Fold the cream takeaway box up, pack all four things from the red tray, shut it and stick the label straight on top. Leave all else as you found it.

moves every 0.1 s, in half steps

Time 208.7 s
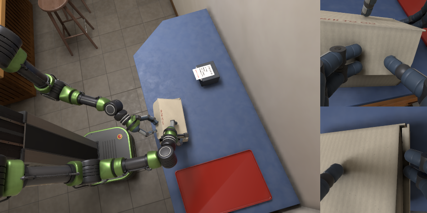C569 R503756306525590536517532407075t500453645i512545647m488545648e407714253 L473752312589546497502489401027t500522645i512477648m488479647e340721356

R490518499505500504500 L512506497501502490500i500498500
R486526500506500506500m500508499 L517512496502504482500i500499500
R483528504498496504500 L511518495502502482500
R483530504487492502500 L504522495501502487500i500501500
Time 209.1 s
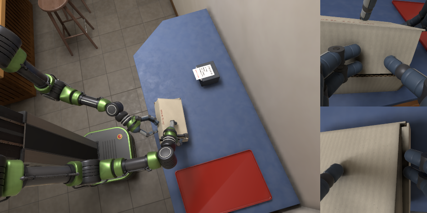C569 R502757306524590537518533407075t500453645i512545647m488544646e407713253 L474754312592539496500491400027t500522645i512476647m488479647e341721356

R483532507479490502500 L498524494499502491500
R483532507478490503500m500509500 L496522493500502493500i500502500
R483532507482492502500t500500501m500502500 L494526494500502493500
Rt500498502i500503500m500498500 L488522496501502494500i500500501
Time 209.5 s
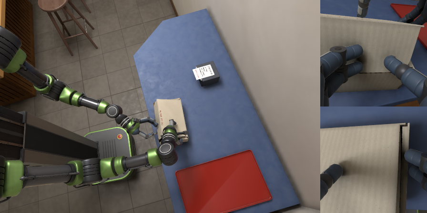C569 R502757306524592530522525406079t500452644i512545647m488552646e409713254 L472758311594533497499492400025t500522645i512479646m488480646e340721356

Rm500496500 L469508497
R486536507486496500500i500502500 L450488500i500499501
R487536509474496498500t500500502 L436460516m500499500
R492524510467496493500t500503501 L433438537
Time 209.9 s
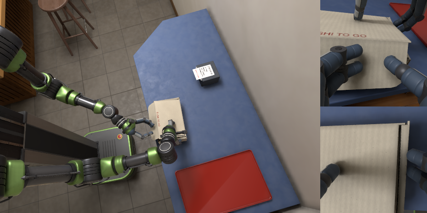C569 R500761306523594526524521405083t500449646i512549646m488549646e408713255 L465757311594533496499492400026t500522645i512478647m488480647e333721359

R491514508463496491500i500497500m500498500 L433424552i500501499
R493516507463500491500t500505500i500494500m500495500 L442430551
R494520506463502491500t500505500 L463454534
R496528505464504493500t500506500i500495500m500494500
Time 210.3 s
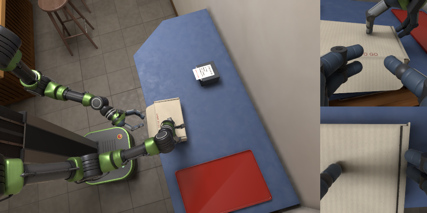C569 R500761308528596509525502403077t500451645i512545646m488547646e408713258 L455745319595532496499492400025t500522645i512479646m488479647e320717361

Rt500507500i500498500
R498534497480502499500t500499501i500505500m500503500
R500536493
Rt500497502 L504502499
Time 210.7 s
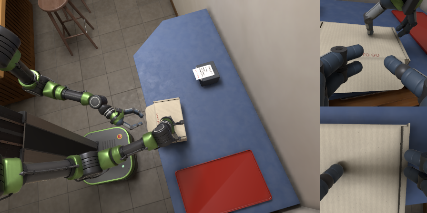C569 R500760309530595502524495403076t500453644i512546646m488546646e408712260 L454745320595532496499492400025t500522645i512479646m488479647e320717361

Rt500497502
R499532496491504501500t500499502i500498500m500499500 L502490496
R498514501503508505500t500500502i500498500 L501456483
R498500504514512507500 L502430470499500506500
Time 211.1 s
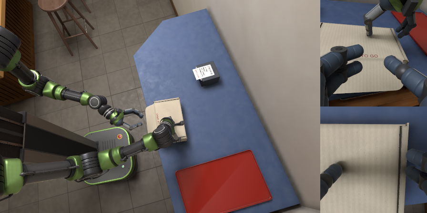C569 R500760308529596504523497403077t500452645i512547646m488547646e408713259 L454742319595532496499492400025t500522645i512479646m488479647e320717362

R498496504513510506500t500500502 L504434466496502512500
R499492503508506502500 L507454471496502519500
R496494501506502501500i500498500m500498500 L508470476495502525500
Rt500506499i500495500m500493500 L506476477495502525500
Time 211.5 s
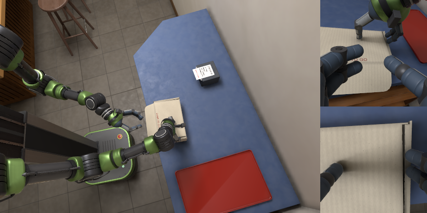C569 R500760309526596510519505402077t500452647i512546646m488548646e407713258 L456733313591541494499490401025t500522645i512479646m488479647e324718363

R497502499506500501500t500513498i500489500m500488500 L508484480494502528500
R499508498506500501500t500511498i500492500m500491500 L511490483494502528500
R499510498507500500500t500507499m500491500 L512492485494504528500
R499514498508500502500t500501500i500499500m500493500 L513492484496504527500
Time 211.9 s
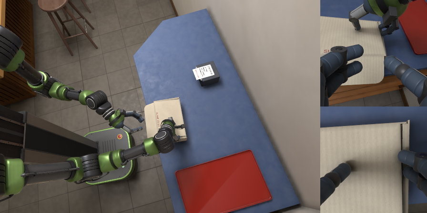C569 R500760309526596513519508402060t500463645i512537646m488544646e407713258 L457731310583556491499486401025t500522645i512479646m488479647e331720360

R500516500511502502500t500496501i500502500m500496501 L513492484496504527500
R500518500514502503500t500494500i500504500m500498501 L514494486496502527500
R499520498517504503500t500493500i500505500m500500501 L514494486494502528500
R499522498519504504500t500494500i500505500 L514494486494502528500
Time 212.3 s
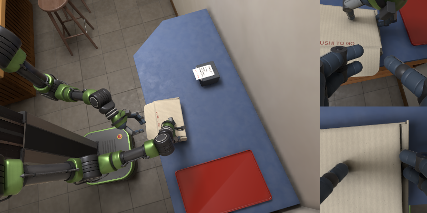C569 R500759308525595518517513402066t500458645i512540646m488544645e407713257 L459730307572568488500483401025t500522645i512479646m488479647e341721356

R499522498521504503500t500495500i500504500m500501502 L514494486494504528500
R499520498521504503500i500503500 L516496484493504526500
R499520498521504503500t500497500m500501503 L516496484493504526500
R499520498523504502500i500502500 L514496486497502524500
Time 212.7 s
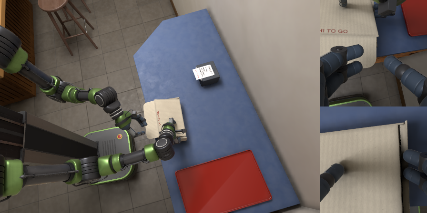C569 R500759308525594525514522403073t500454645i512544646m488544644e406714255 L461729304560578484500480402025t500522645i512479646m488479647e351722353

R499518498527508504500m500502503 L510496493498502516500
R501518497528510503500t500501500m500501503 L505498497
Rt500501500i500501500m500503503 L503500501499500503500
Rt500501500m500504504 L501500502
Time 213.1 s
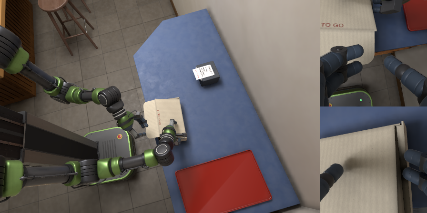C569 R501758306526591534509532406073t500453645i512545646m488543644e404715253 L462729303555582483501479402025t500522645i512479646m488479647e356721352

R496522505510500501500t500499500
Rm500505505
Rm500506505
R501502502500500500500m500507505
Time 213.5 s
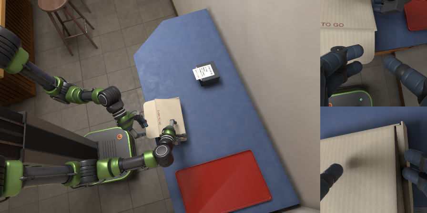C569 R501757306526590535509533406074t500453645i512545646m488543645e404715253 L462729303554582483501479402025t500522645i512479646m488479647e356721352

Rm500508504
Rm500509503
Rm500508501
Rm500508501
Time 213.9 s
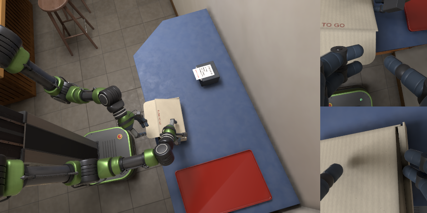C569 R501757307525591533509532406075t500452645i512545646m488545648e404715253 L463729303554582483501479402025t500522645i512479646m488479647e356721352

Rm500508500
R498520501506500498500 L499502498
R495530503511500498500 L500504500
R495532503m500508499
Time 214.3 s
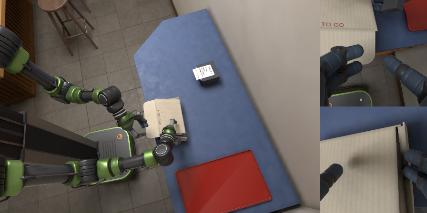C569 R501757307526590534509533406075t500452645i512545646m488545647e404715253 L462729303554582483501479402025t500522645i512479646m488479647e356721352

R495532503
Rm500510501 L501502502
hold
Rm500511502
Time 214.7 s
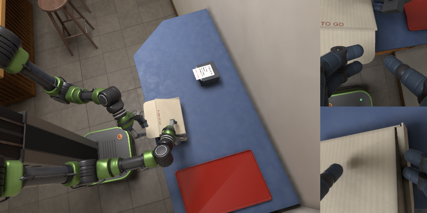C569 R501757306527590535509534406075t500452645i512545646m488544645e404715253 L462730303554582483501479402025t500522645i512479646m488479647e356721352

Rm500512502
R494528506508498502500
Rm500512503 L501500502
Rm500512503
R495528503m500512503 L501500504
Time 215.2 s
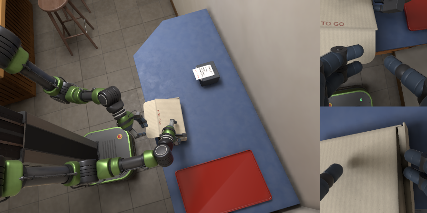C569 R501757307527590535509534406075t500452645i512545646m488545645e404715253 L462729303554582483501479402025t500522645i512479646m488479647e356721352

Rm500513503
hold
Rm500514502
Rm500514502
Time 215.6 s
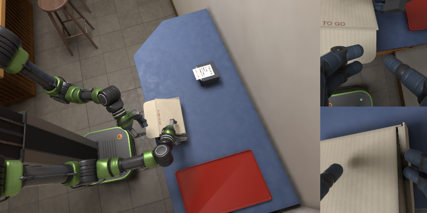C569 R501757307527590535509534406075t500452645i512545646m488545646e404715253 L462729303555582483501479402025t500522645i512479646m488479647e356721352

L499512498501500494500
L490534492502500489500
Rm500515502 L481556489503498483500
L474566486503498479500
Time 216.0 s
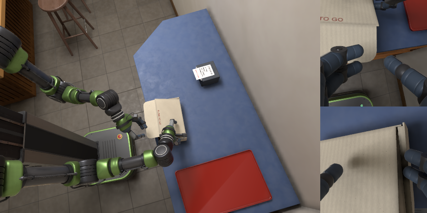C569 R501757307527590535509534406075t500452645i512545646m488545647e404715253 L460735302560578485500481402025t500522645i512479646m488479647e350722353

L478570488504500478500
Rm500516501 L489570495503500476500
L503566501503500479500
L508556502502500484500
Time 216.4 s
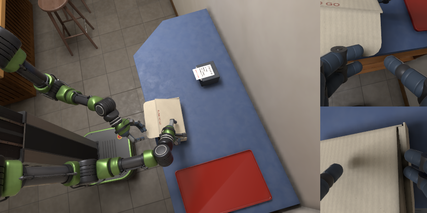C569 R501757307527590535509534406075t500452645i512545646m488545647e404715253 L458747301570570486498483402025t500522645i512479646m488479647e340721357

Rm500516501 L510542501
L510526501
L511514502
Rm500517500 L515504504
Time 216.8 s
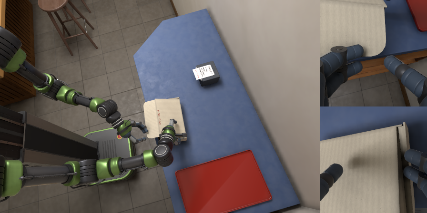C569 R501757307527590535509534406075t500452645i512545646m488545647e404715253 L459751301572568487498483401025t500522645i512479646m488479647e340721357

L519498504
L519490504501500497500
L518484502501500494500
L518484502502500489500
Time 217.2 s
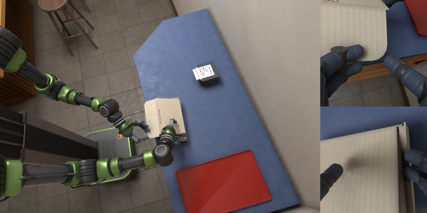C569 R501757307527590535509534406076t500452645i512545646m488546646e404715253 L462749302573567487497483401025t500522645i512480646m488479646e341721356

L518490502502500482500i500499501
L517504501504500473500
L516520502505500468500
Rm500517500 L516532502504500471500
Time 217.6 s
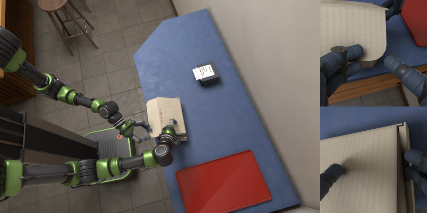C569 R501757307527590535509534406076t500452645i512545646m488546646e404715253 L465750302583554488495486401026t500522645i512479647m488479646e340721357

L517536503504500478500
L522536504
L527532504501500494500
L534528504501500497500
